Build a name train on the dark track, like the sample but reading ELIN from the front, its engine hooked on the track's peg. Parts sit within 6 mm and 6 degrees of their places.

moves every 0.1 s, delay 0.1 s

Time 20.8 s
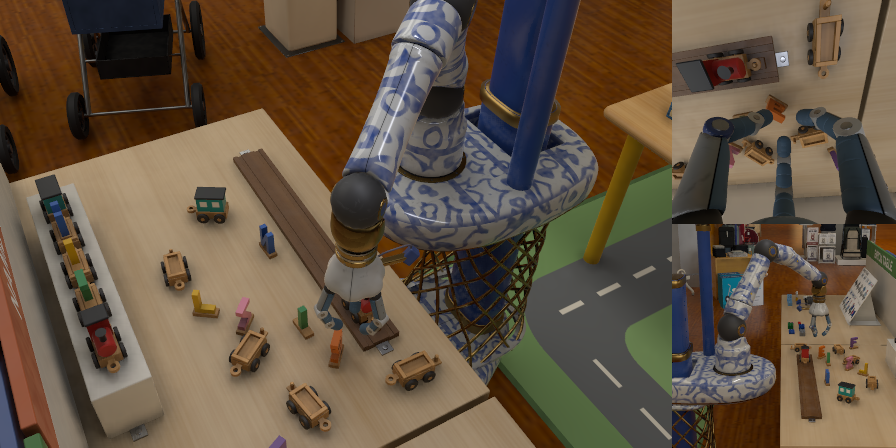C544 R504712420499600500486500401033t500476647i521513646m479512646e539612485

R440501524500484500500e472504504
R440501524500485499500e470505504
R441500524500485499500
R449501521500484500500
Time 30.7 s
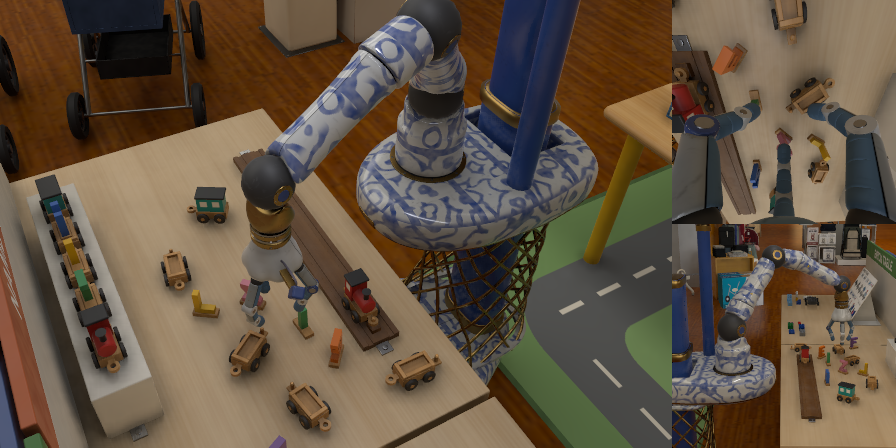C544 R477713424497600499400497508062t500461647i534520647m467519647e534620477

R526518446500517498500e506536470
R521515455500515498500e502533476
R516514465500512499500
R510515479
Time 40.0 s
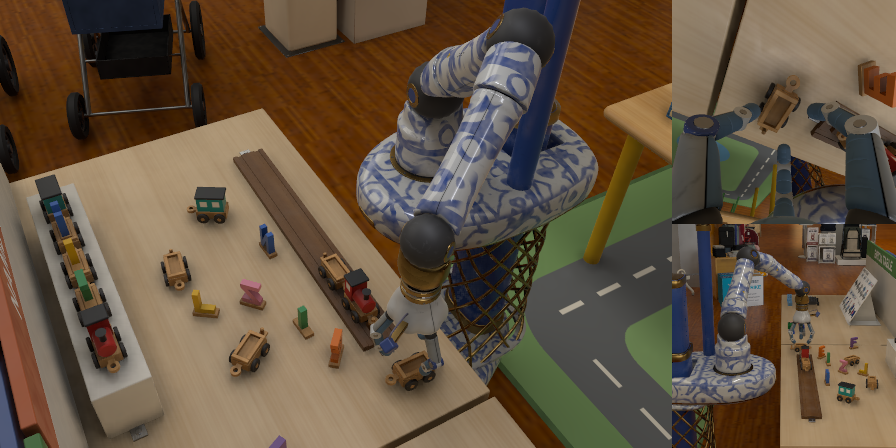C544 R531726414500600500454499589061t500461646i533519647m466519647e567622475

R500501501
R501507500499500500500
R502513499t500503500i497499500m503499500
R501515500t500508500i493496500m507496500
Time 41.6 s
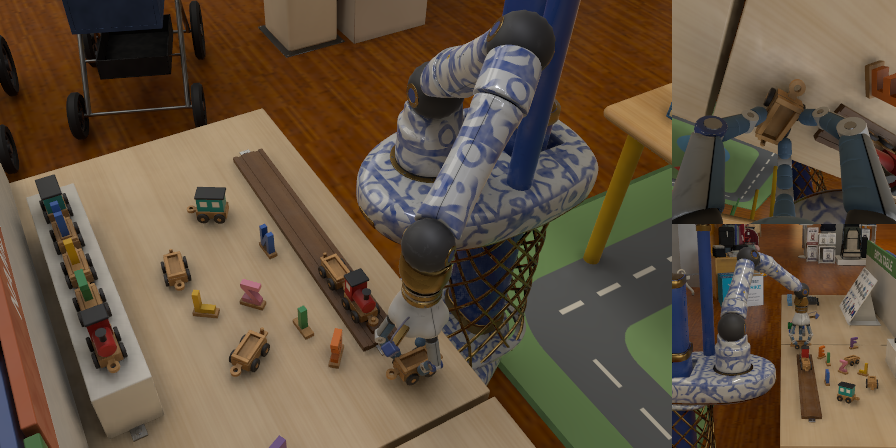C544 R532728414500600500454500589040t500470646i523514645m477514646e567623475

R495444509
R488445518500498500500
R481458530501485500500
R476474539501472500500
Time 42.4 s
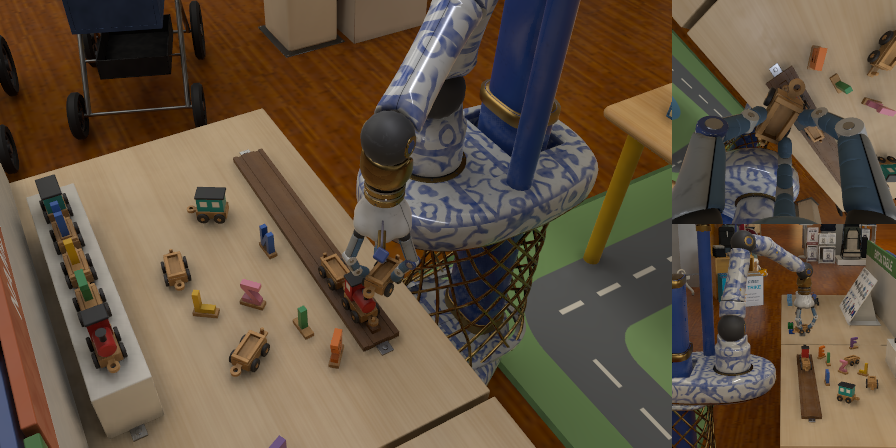C544 R516700439500600499414500551039t500470647i521514645m478514646e555603501

R465500556501462501500t500507498i498496499m502496499
R465500557501462501500
R469501551501461501500
R472502545500460501500
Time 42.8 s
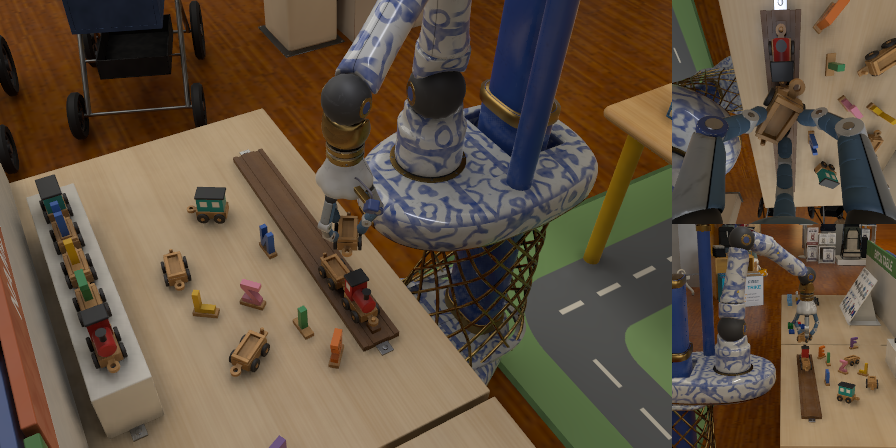C544 R503700459498600498400499505039t500470647i521514645m478514646e546597518

R478503535500464501500
R483506528501472501500
R485512523501484501500t500506498i499495499m501495499
R486518522
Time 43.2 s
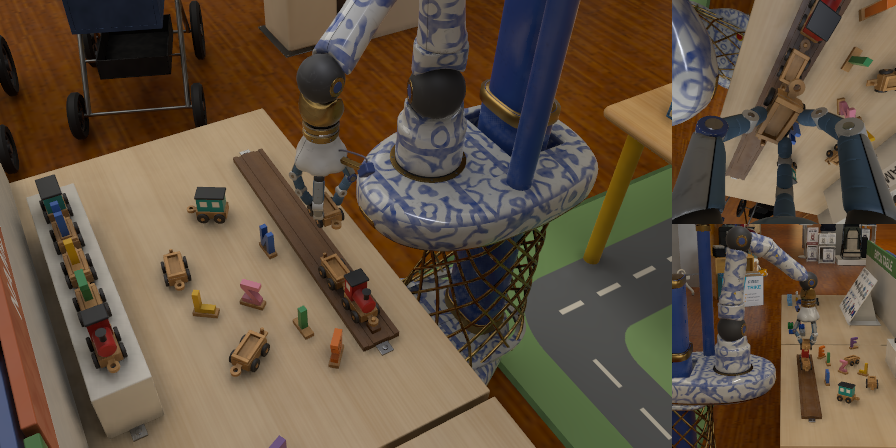C544 R493701475498600497410497456039t500470647i521514645m478514646e542596528

R489524518
R492528514e501504470
R495531508
R497531504
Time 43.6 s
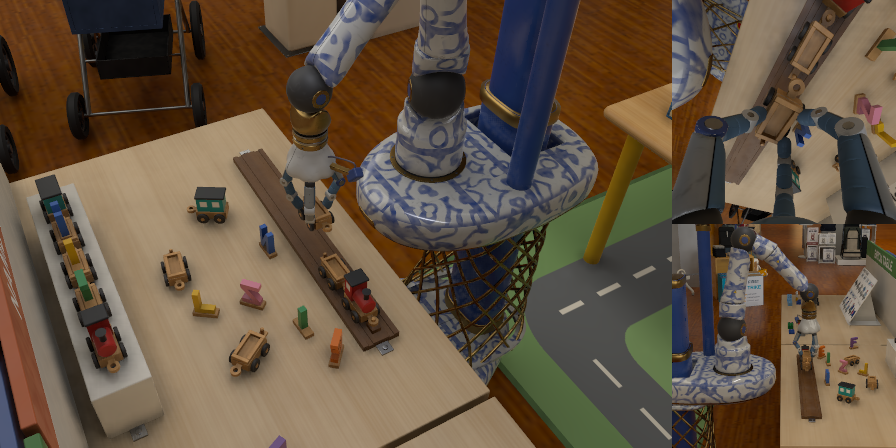C544 R488712483498600498413497451039t500469647i522513645m478513646e542597520

R498528503
R499521501
R500512501
hold
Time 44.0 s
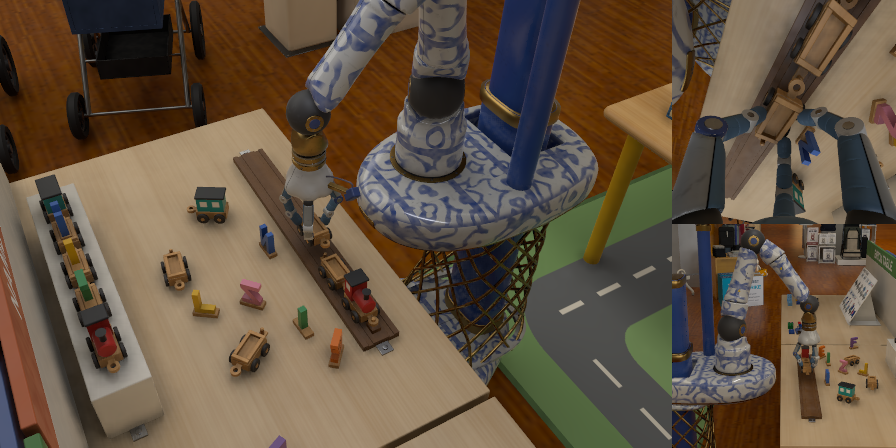C544 R487723484498600498413497451039t500469647i522513645m478513646e540600507

hold
hold
hold
R500503496501501500500
R501507492502503501500
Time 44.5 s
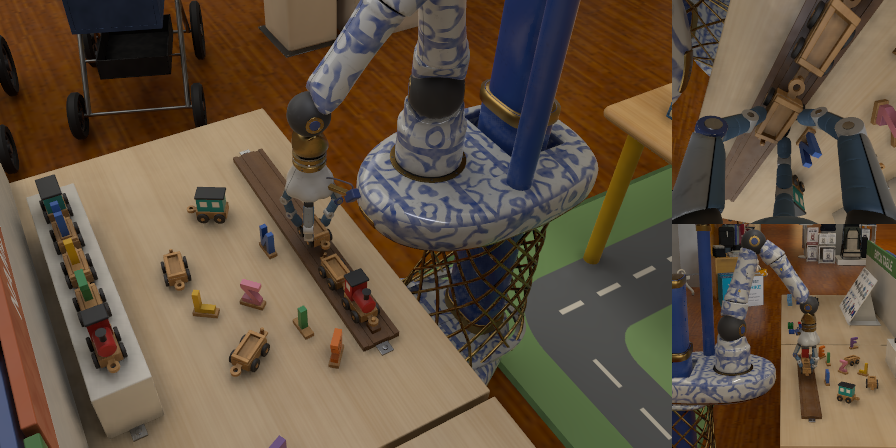C544 R487724484498600498413497451039t500469647i522513645m478513646e540601507

R501509493
R500509498
R500509501
R500508500
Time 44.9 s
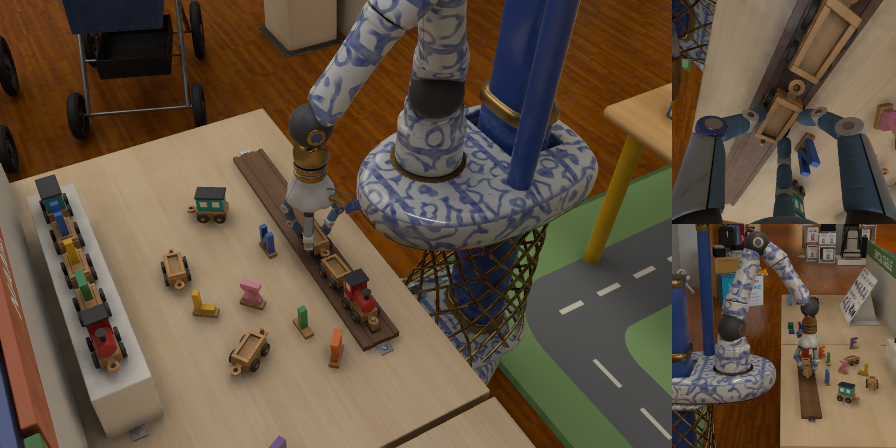C544 R488727482497600500411497454039t500469647i522513645m478513646e539603502

R500505500
hold
Rt500507497i500496499m500496499
hold
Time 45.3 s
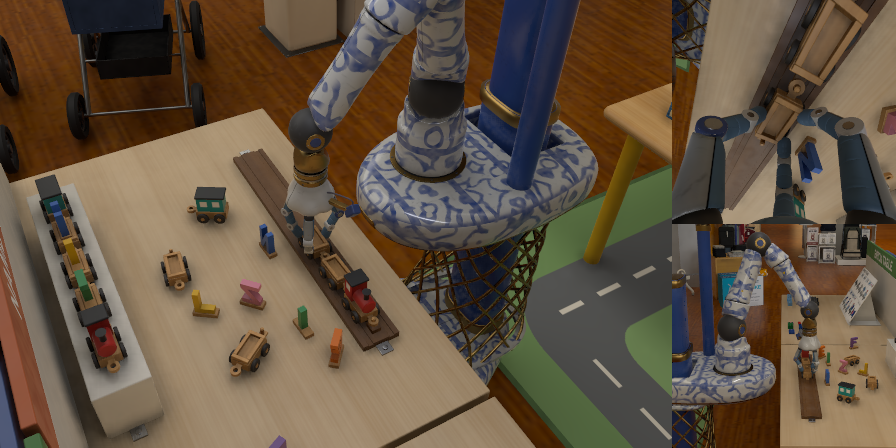C544 R488729482497600500411497454039t500469647i522513645m477513646e538604500

Rt500505498i500497500m500497499
Rt500502500i500499500m500499500
Rt500499500i501500500m499500500
Rt500499500i501501500m499501500
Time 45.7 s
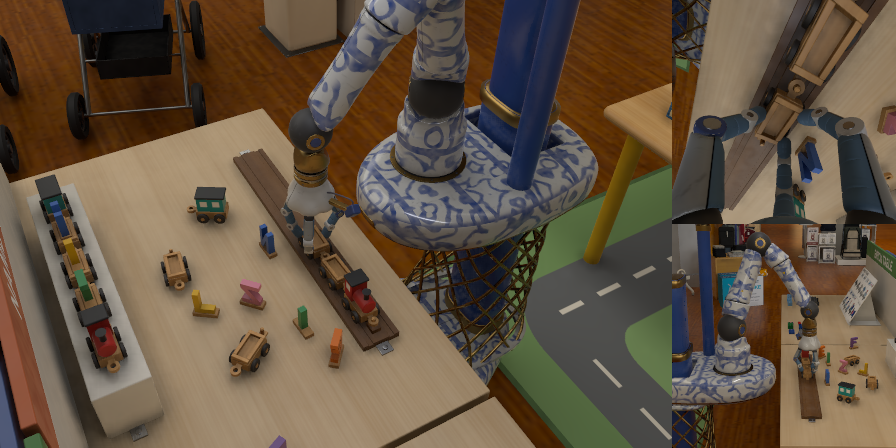C544 R488729482497600500411497454040t500468647i522513645m477514646e538604500

Rt500498500i502501500m498501500
Rt500498500i503501500m497501500
Rt500495500i506503500m494503500
Rt500495500i508504501m492504501
Ri507504501
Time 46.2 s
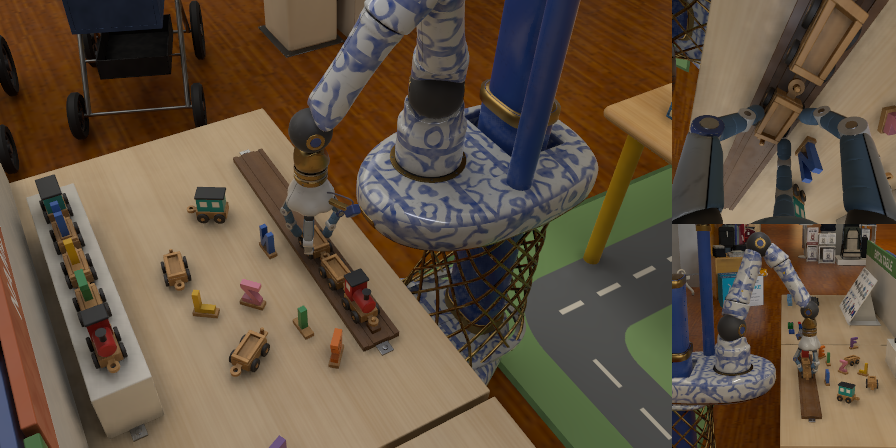C544 R488729482497600500411497454047t500465647i525515645m474515646e538604500

Rt500499500i505502501
hold
hold
R500490500
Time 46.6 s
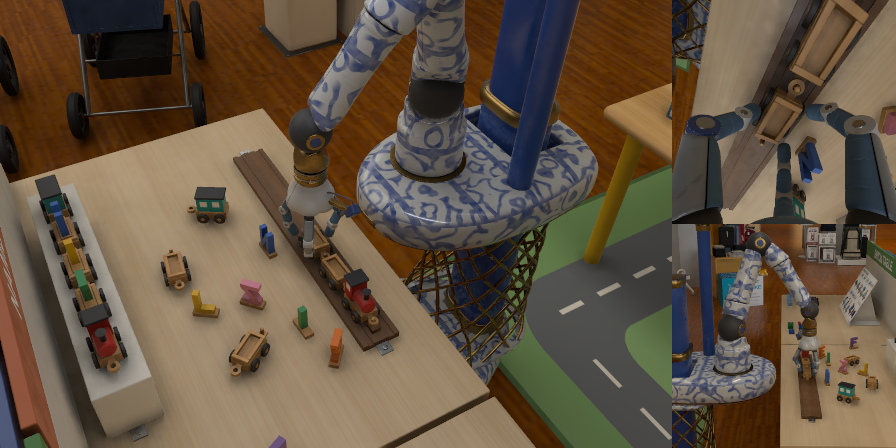C544 R488729482497600500411497454059t500462647i532518646m468519647e538604500

R499478498
R496466489
R491461479500502499500t500499500i502501500m498501500
R484469465500514499500
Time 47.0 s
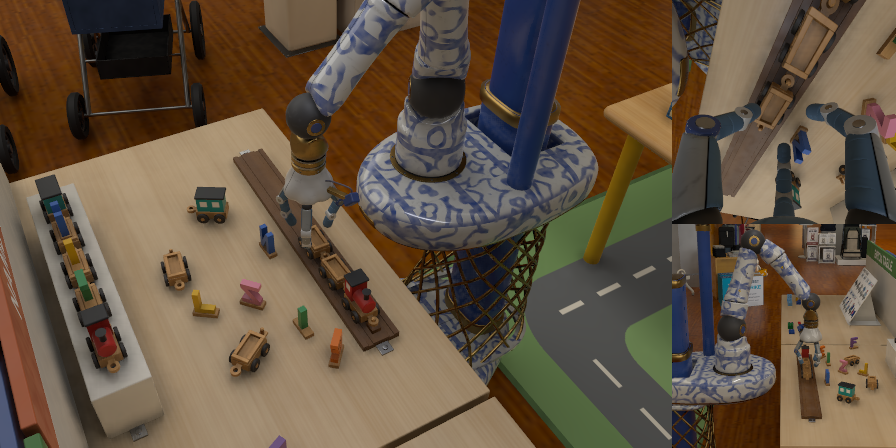C544 R486719479497600499411497454059t500462647i532518646m468519647e541601505

R478482453500526499500e503517459
R474493443500530499500
R472499439500529500500
R471501439499528500500
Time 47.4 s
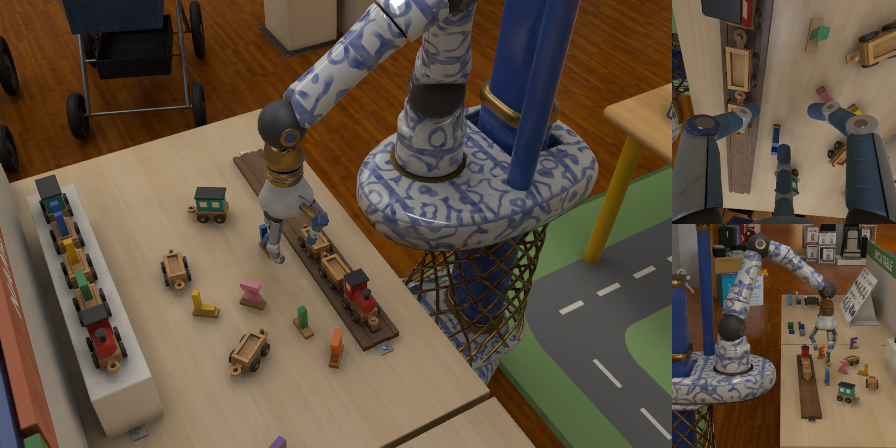C544 R477712459499600501401499487062t500461647i534519646m466519647e542607493

R472501440499527500500
R475501444499528500500
R478502451498527500500
R482506461498521500500
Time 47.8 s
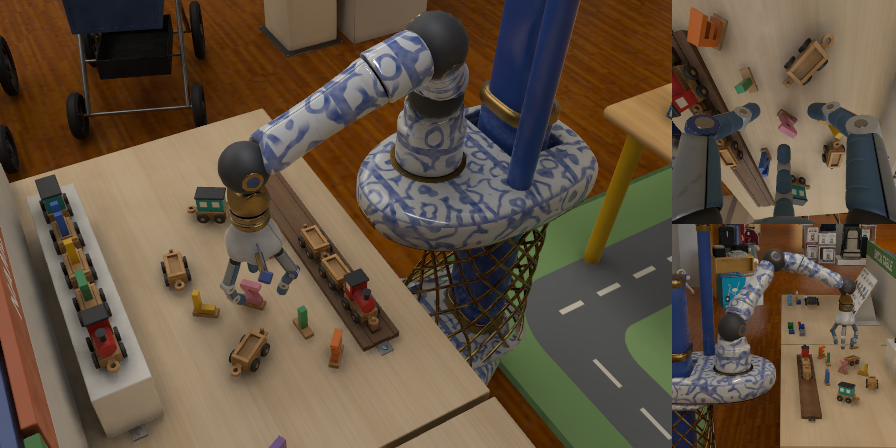C544 R468712438500600502402499522062t500461647i534519646m466519647e536622474

R486512470498513500500
R490521478
R492527485499502500500
R495527492e495518490
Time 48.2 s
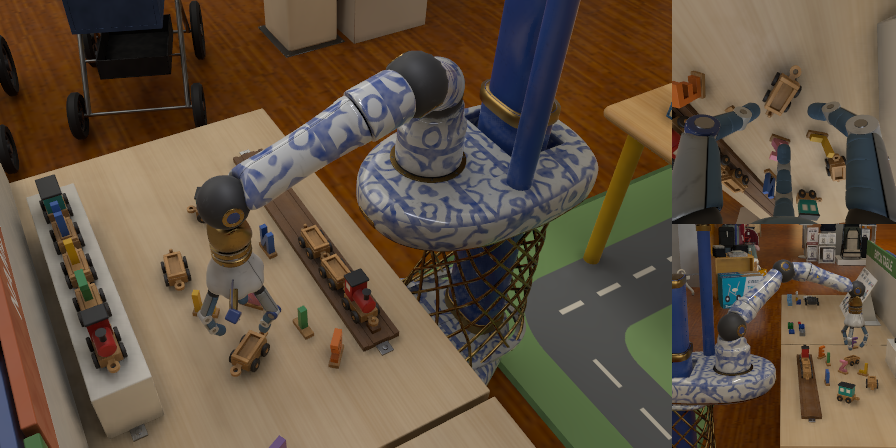C544 R462717424500600501409500542062t500461647i534519646m466520647e529634466

R498522497
R500512499
R500504500
hold
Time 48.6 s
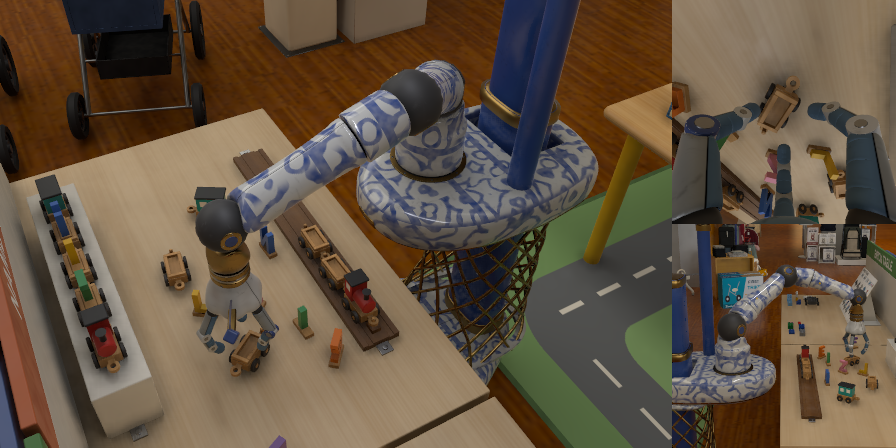C544 R461726422500600500409500542062t500461647i534519646m466520647e527640463

hold
R501507501
R502514502500500501500t500504500i498499500m503499500
R502516502t500509500i493496500m507496500
R501514501t500512500i490494500m511494500
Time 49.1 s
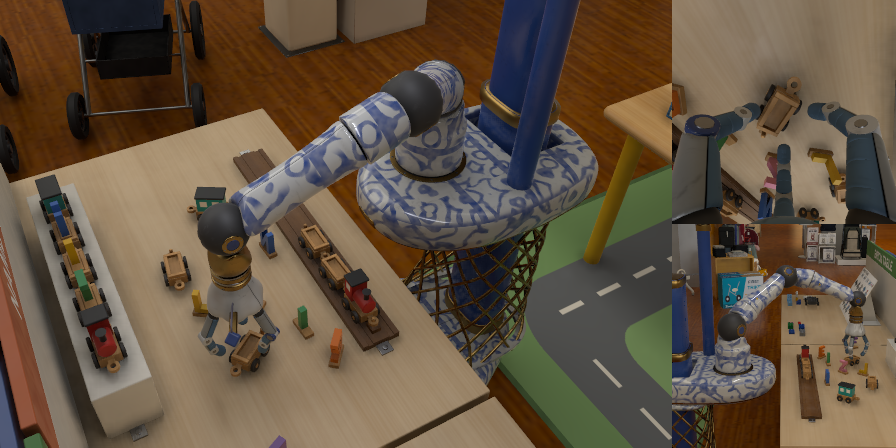C544 R461729422500600500409500542061t500462647i534519646m466519647e527640463

R500509501t500506500i491495500
Rt500505500i496498500m505497500
Rt500504499i499499499m502498499
Rt500508497i494496497m506496497
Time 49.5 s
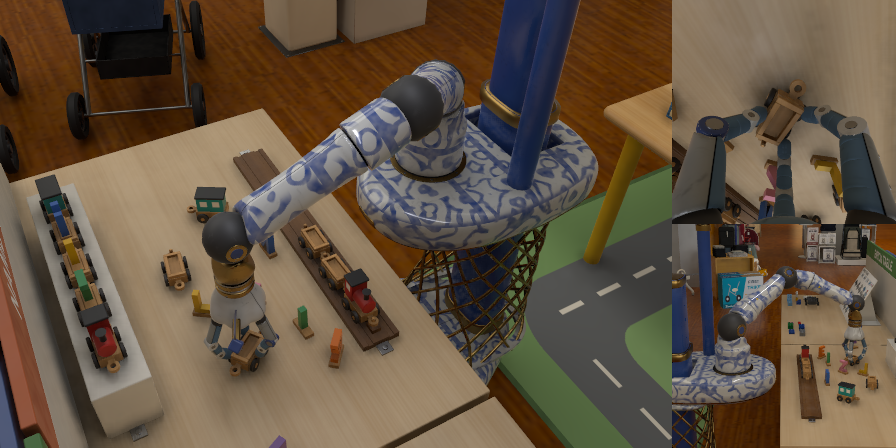C544 R462733422499600500409500542044t500470647i526516647m474516647e527641462

Rm507495497
Ri494495498
hold
hold
R500491500
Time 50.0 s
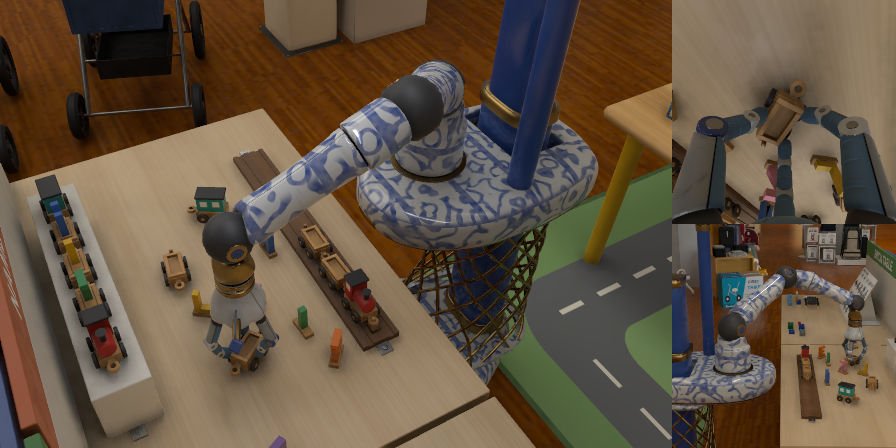C544 R462733422499600500409499542043t500471647i525515646m475516647e528641462

R500479501
R501463504
R502453510499499500500i497495498m503494498
R505453526500497500500e513468519
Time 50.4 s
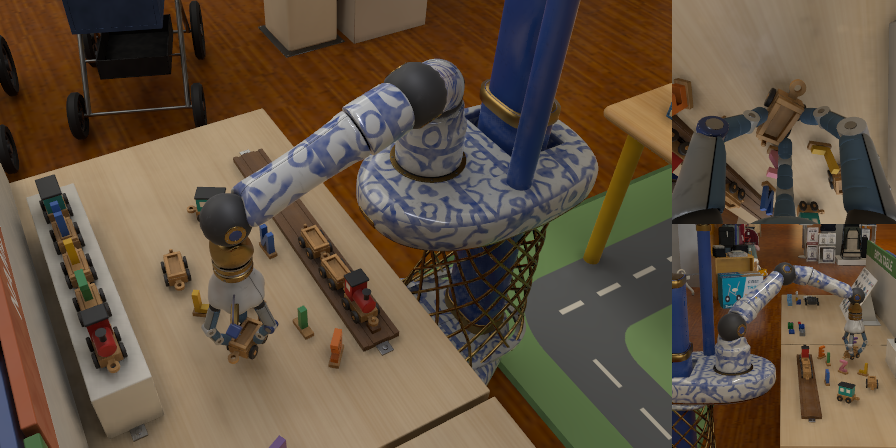C544 R462722423499600500409499542041t500471647i524515646m477515646e528637464

R509460542500493499500e517463525
R512475555501483500500
R513489562501473500500
R513497565501472500500
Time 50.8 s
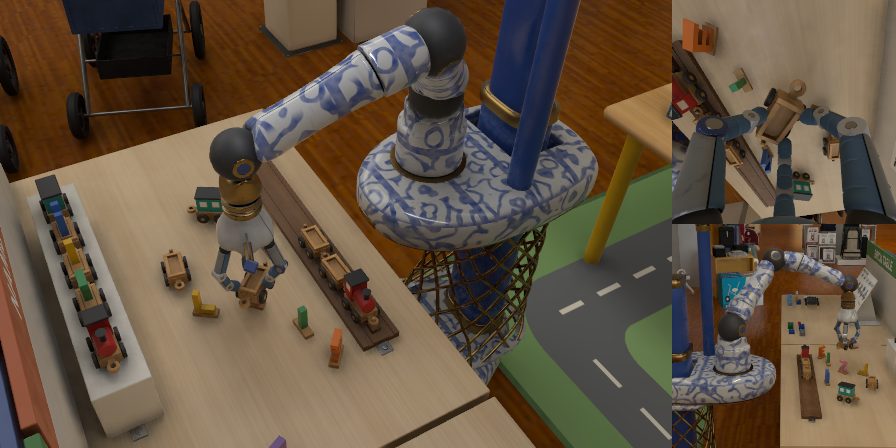C544 R465708442499600499403499526041t500471647i524515646m477515646e535622475

R513500566501475500500i498495499m502495499
R514501566501478500500
R514501566502478500500
R513500565502478500500e505478547
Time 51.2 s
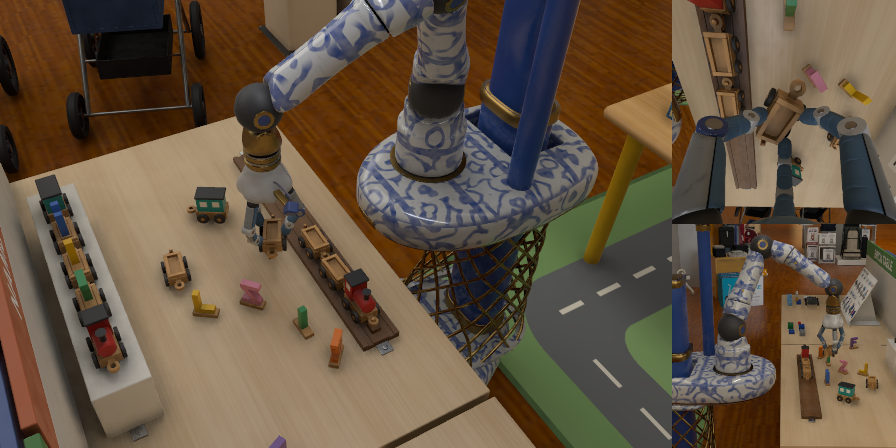C544 R471708469498600498400498491041t500471647i524515646m477515646e538607493

R513500562501479500500e504481548
R511502552501478500500i499495499
R508505541501479500500
R506511532501486500500
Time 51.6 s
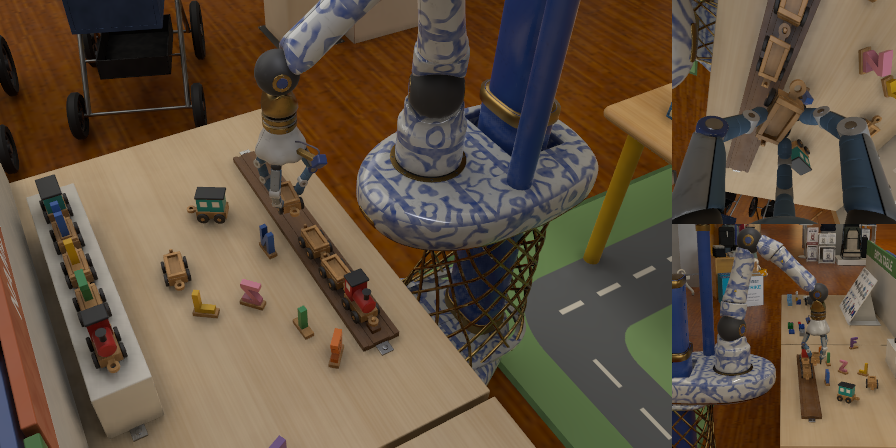C544 R475708491498600498407497464041t500471647i524515646m477515646e539598514

R506517527
R504524520
R502528513
R501527506
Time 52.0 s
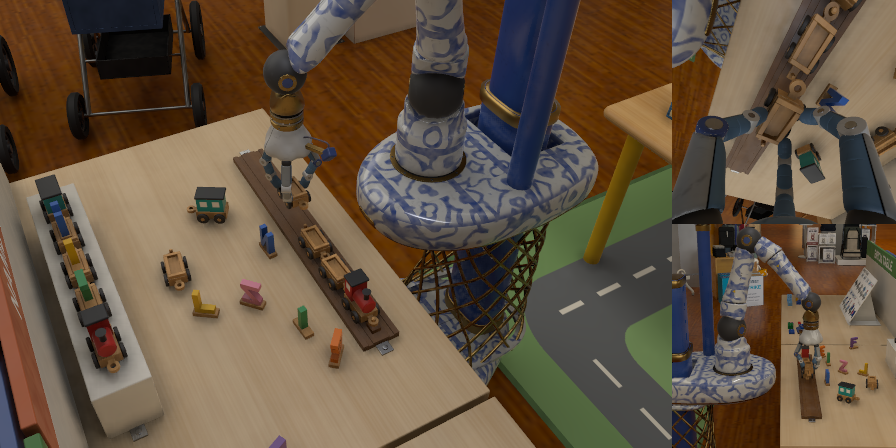C544 R477716503498600498412498453041t500471647i524514646m477515646e538598517

R501522503
R500512501
hold
R500500500
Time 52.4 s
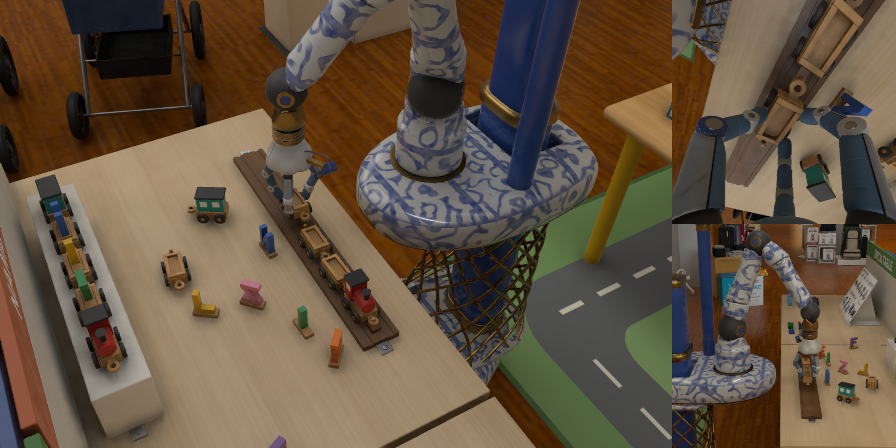C544 R477724504498600499412498453041t500471647i524514646m477515646e533601509

hold
R500500499500500501500
R500503496500500502500
R501506493501499503500
R501508494
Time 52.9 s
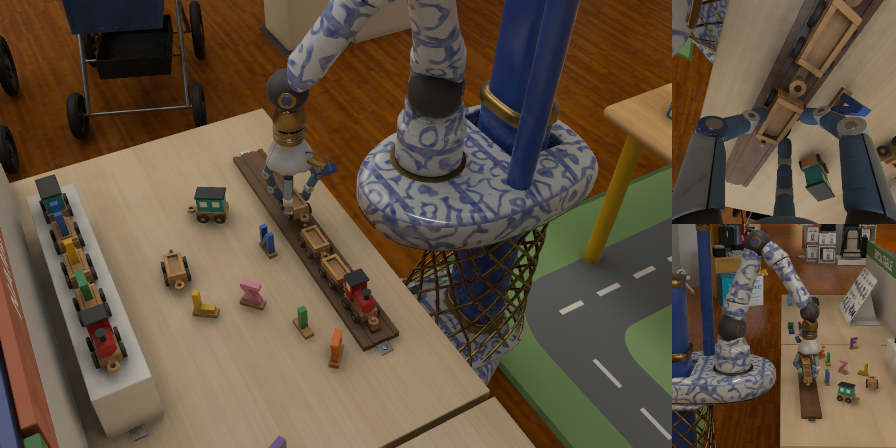C544 R477725503497600499412496453041t500471647i524514646m477515646e533601509

R500509497
R500510500
R500509500
hold
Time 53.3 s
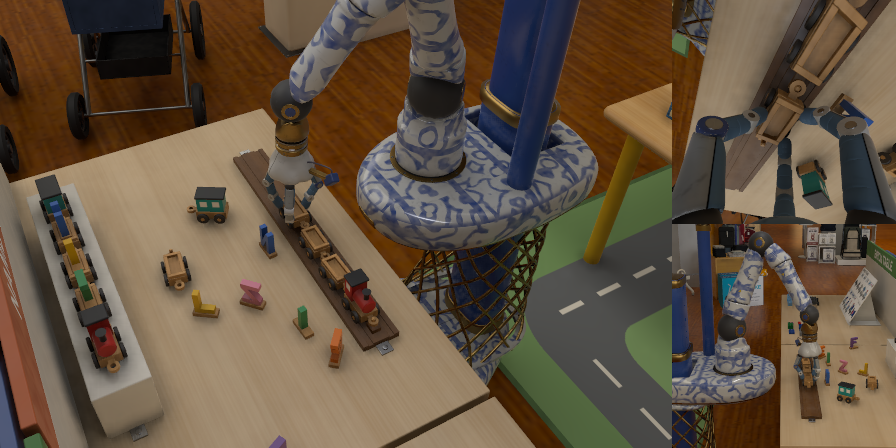C544 R477729502495600500412496452041t500471647i524514646m477515646e531602506

Rm501494499
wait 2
Rt500504499i500497500m501497500
Rt500501500i500500501m501500500
Rt500499500i501500500m499501500
Rt500498500i502501500m498501500
Rt500498500m497501500
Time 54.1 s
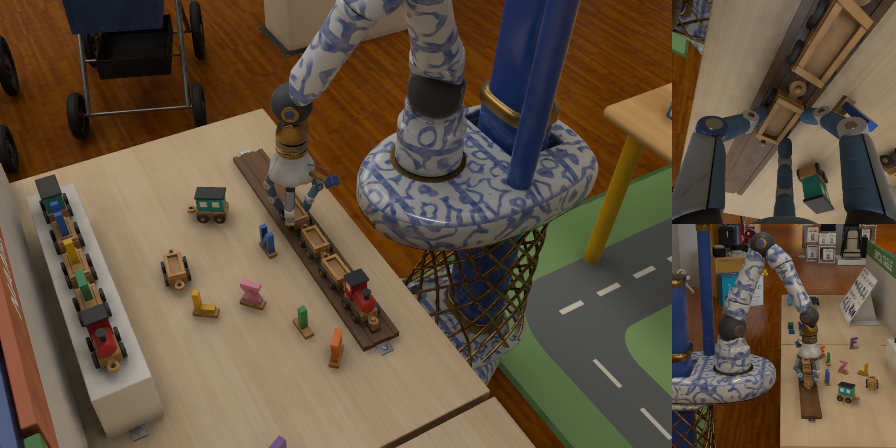C544 R477730502495600499412496452043t500469647i524515646m476516646e531603505

Rt500497500i503501500m497501500
Rt500493500i507503500m493503500
Rt500494500
Rm495502500
hold
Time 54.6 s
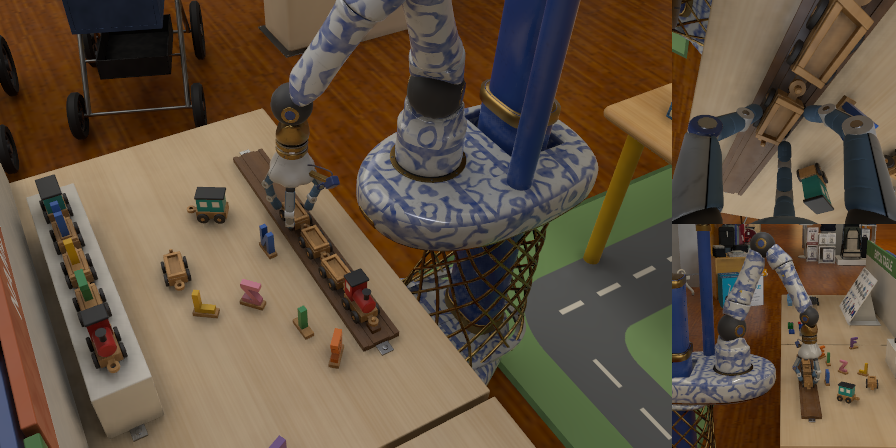C544 R477730502495600500412496452053t500464647i529517646m471518647e531603505

hold
Rt500501500m499500500
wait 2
R500491500
R498479499
R492467495
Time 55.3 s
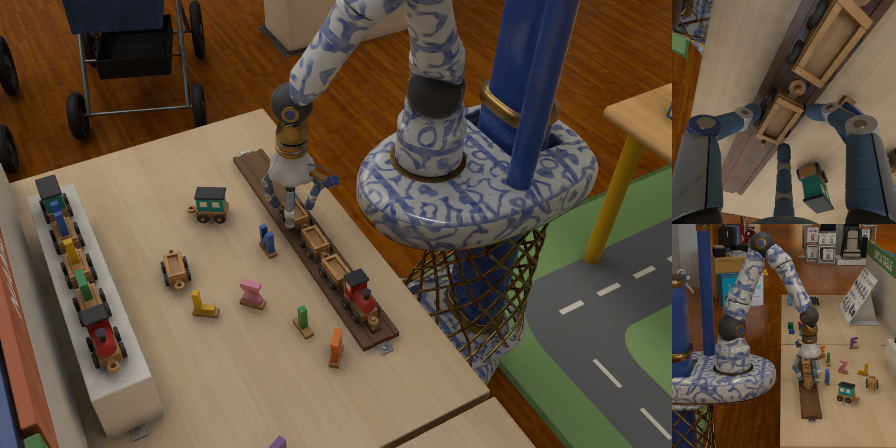C544 R477728502495600499412495452059t500462647i532519646m467519647e531602506

R482461489t500499500i501501501m499501500e513495511
R466468480500503499500e499505485
R453481472500505499500
R444492466501505499500
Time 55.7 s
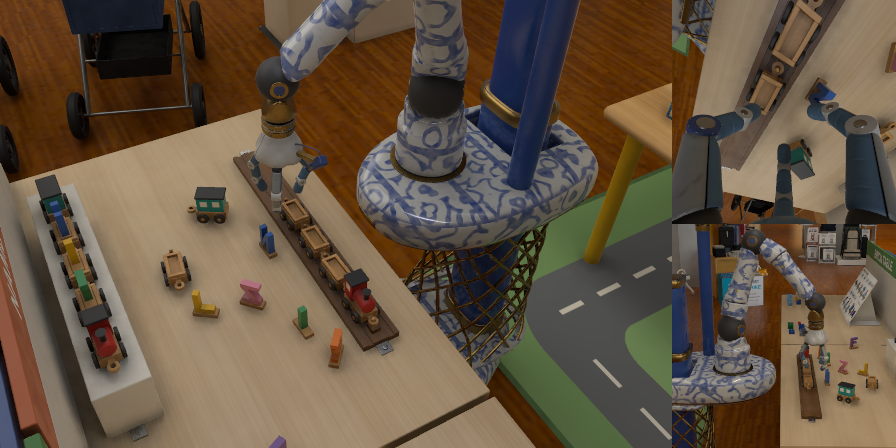C544 R472715499495600499412495452060t500462647i533519647m467519647e536601509

R443498465500505499500
R443500465500505499500
R444501466499504499500
R448501468499504499500e461537477
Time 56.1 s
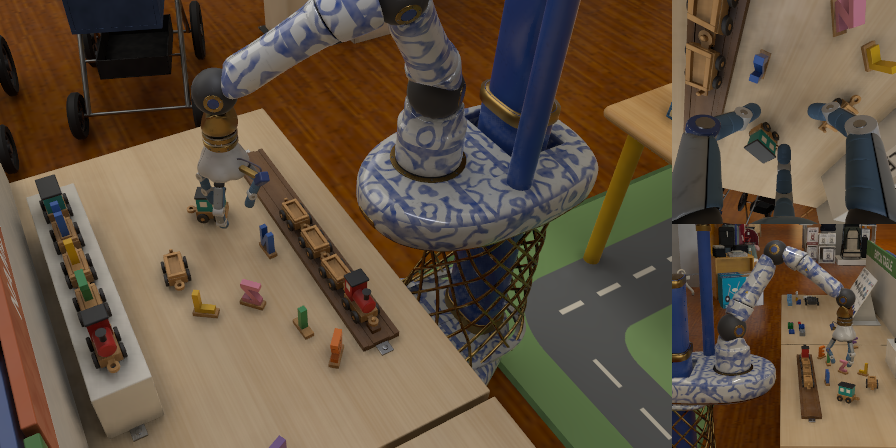C544 R447712483498600501408499460062t500462647i534520647m466520647e521613491

R454502472499505500500e464536482
R462508477499504500500e469533489
R471514482
R479521488
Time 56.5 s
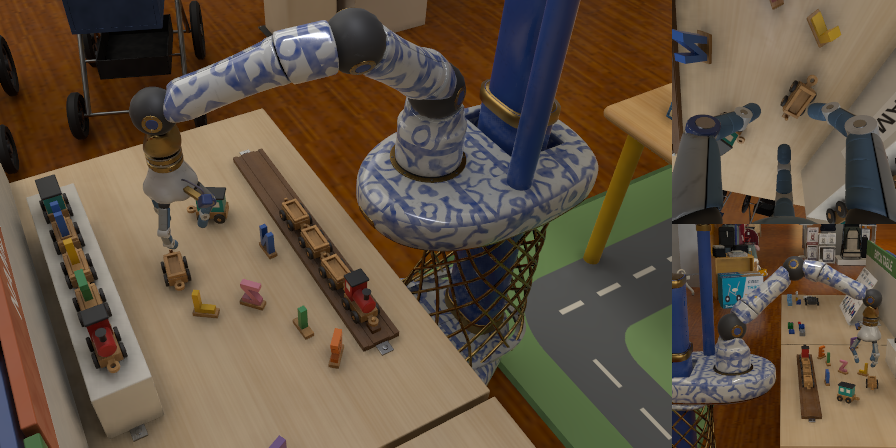C544 R430712472500600501406500465062t500462647i534520647m466520647e505628483

R486527492
R493527495
R497522498
R500512500
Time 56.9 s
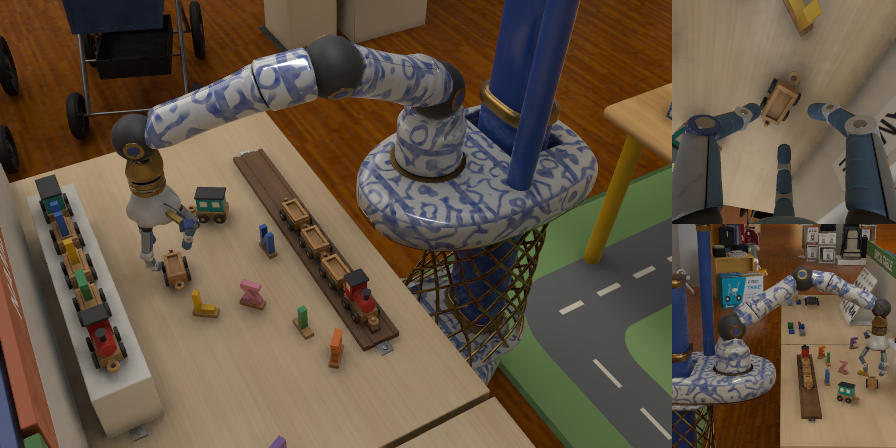C544 R422723467500600500406500466062t500462647i533520647m466520647e498637482

hold
hold
hold
R501507500
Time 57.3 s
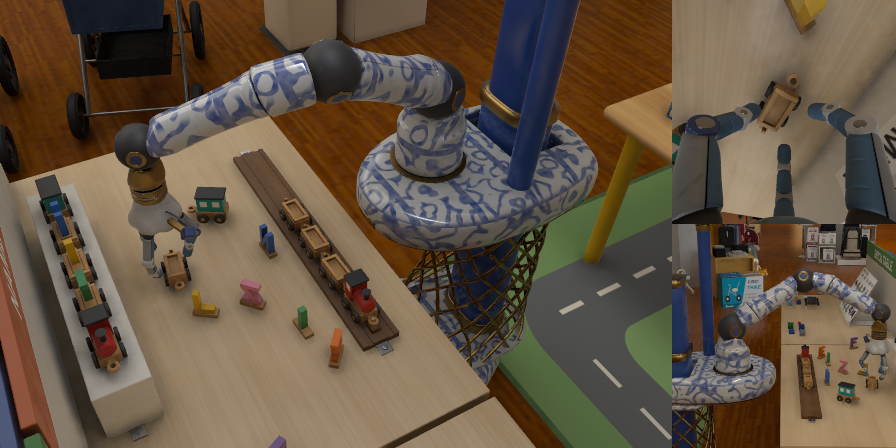C544 R422726467500600500406500466062t500462647i533520647m466520647e498638481

R502513501t500504500i497498500m502498500
R501515501t500509500i492495500m507496500
R501513500t500512500i489493500m510494500
R501509500t500506500i495497500m509495500
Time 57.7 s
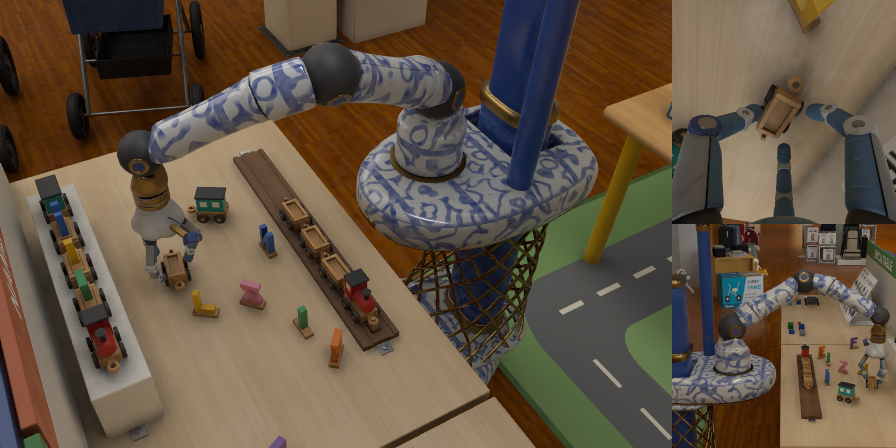C544 R422731467500600500406500466055t500465647i531518647m468518647e497639481

Ri495497499m504497500
Rt500504498m501498499
Rt500508498i492495497m505496498
Rt500508497i491494496m507495497
Rt500508498i492494497
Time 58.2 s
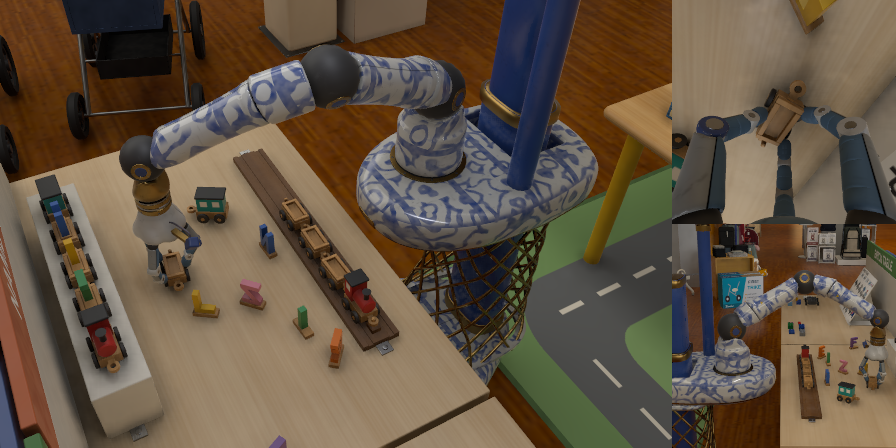C544 R422732467499600500406499466044t500471647i525516647m474516647e497640480

Ri492494497
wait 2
R500492500
R500480501
R502463504e509485503
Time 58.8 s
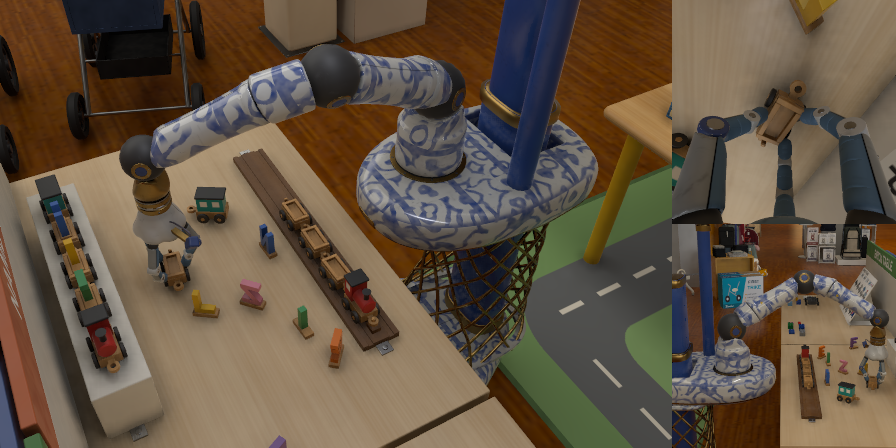C544 R422731467500600500406499466040t500471647i523515646m476515646e497639481

R507453508i496495499m504496499
R517454520
R527462535500499499500
R536476545500497499500i497494498m502495499
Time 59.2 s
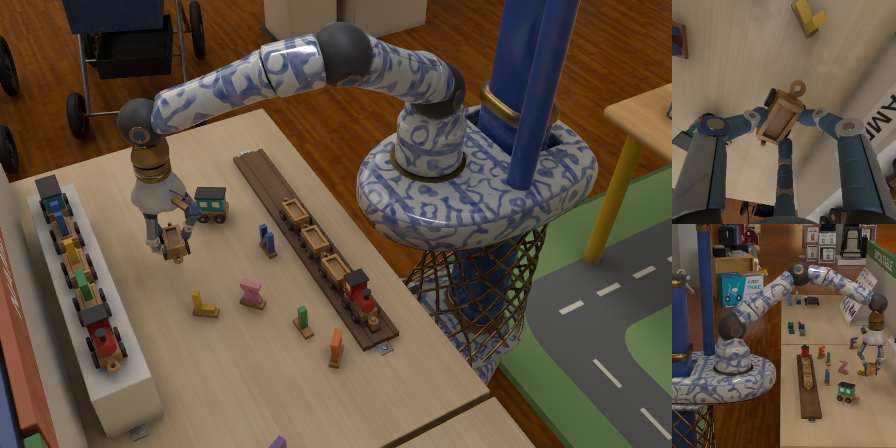C544 R424717470499600500406499466039t500471647i522515646m478515646e504629484

R541490550501495500500
R542498551501495500500e530467525
R542500552501495499500e527471528
R542500552501496499500e526474532
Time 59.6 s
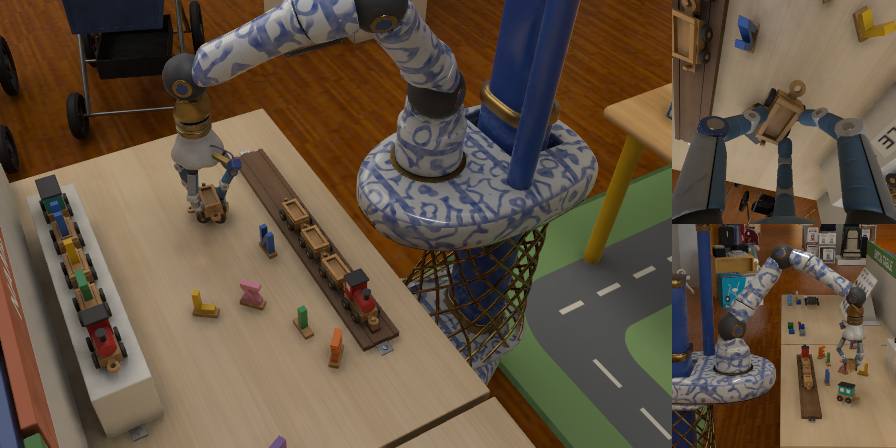C544 R441708491498600499408498461039t500471647i522515646m478515646e517613494

R541501551501496499500e525476535
R537502545500496499500i498493498e521481533
R531505538500496499500
R524511530501497499500
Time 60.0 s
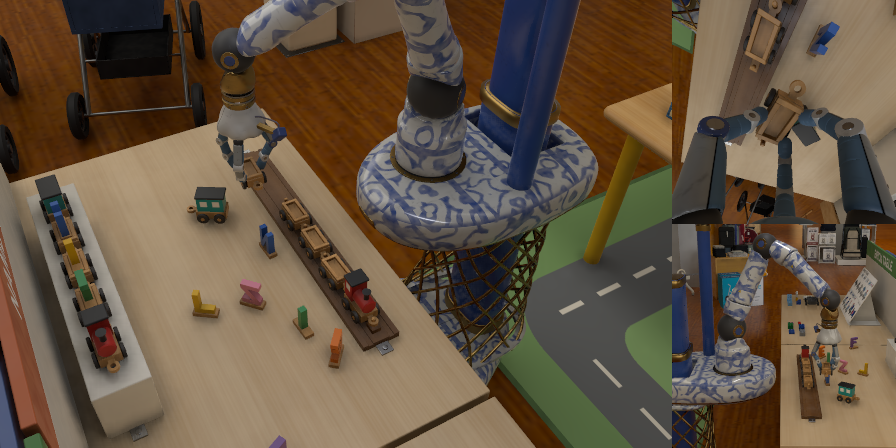C544 R456708510498600499410498456039t500471647i522515646m477515646e527602509

R519517524
R513524516i498494499m501495499
R508528510
R503527505
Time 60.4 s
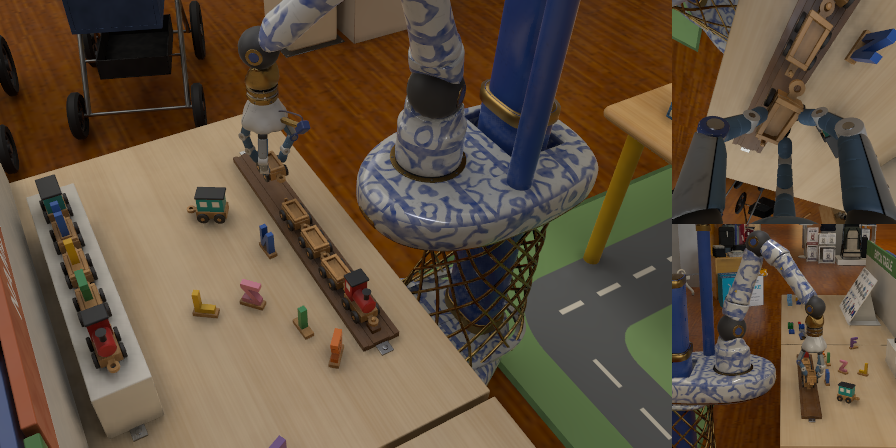C544 R465714522499600499412499453039t500471647i522514646m478515646e528601514

R501521502
R501512501
hold
R500500500t500506498i500496499m499496500
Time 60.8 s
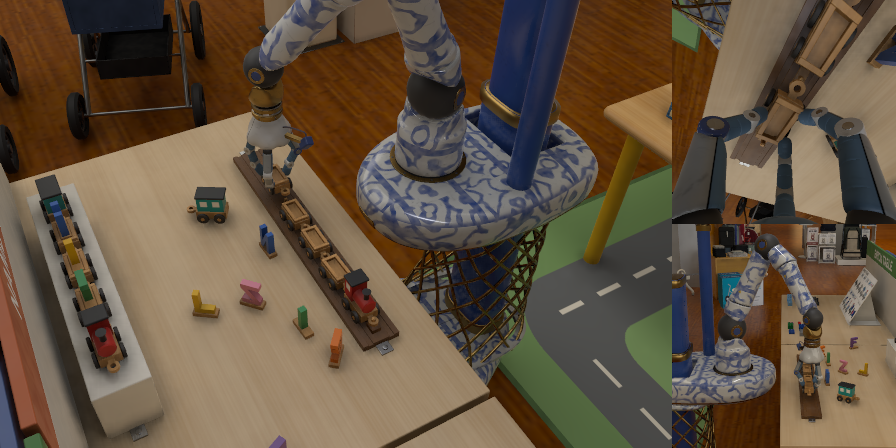C544 R467724523500600500412499453039t500471647i522514646m478514646e522603510

hold
hold
hold
R500502496500500502500
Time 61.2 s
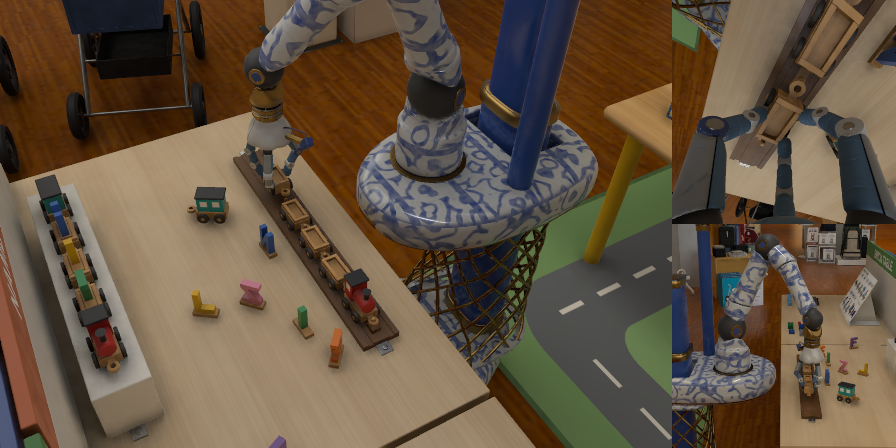C544 R467725523499600500412499453040t500470647i522514646m477514646e522603510

R501504493500499503500
R501506494500499503500
R500508497
R500510499
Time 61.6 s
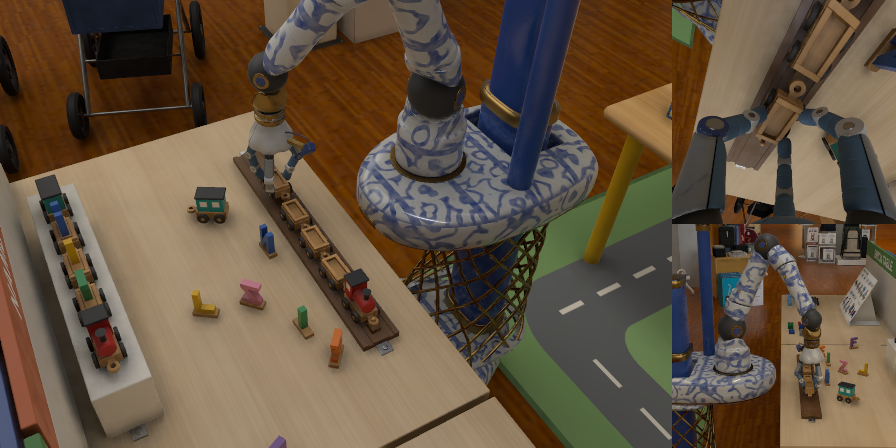C544 R467726521496600500412496452040t500470647i522514646m477514646e523603510

R500509500
hold
R500501501
Rt500507498m501496499
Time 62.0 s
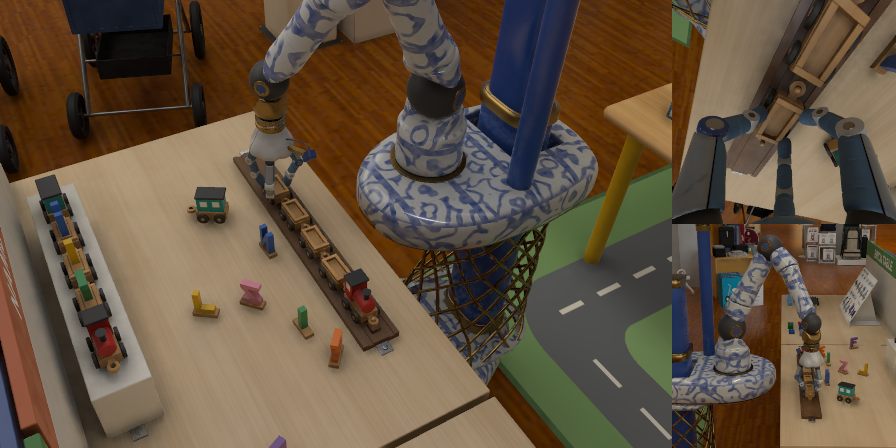C544 R467729521496600500412496452040t500470647i522514646m477514646e520604509

Rt500508497i499494499
Rt500506498i499496499
Rt500502500i500499500m500499500
Rt500499500i501500500m499500500
Rt500499500i501501500m498501500
Rt500498500i502501500m497501500
Rt500498500i503501500m497501500
Rt500494500i506502500m494502500
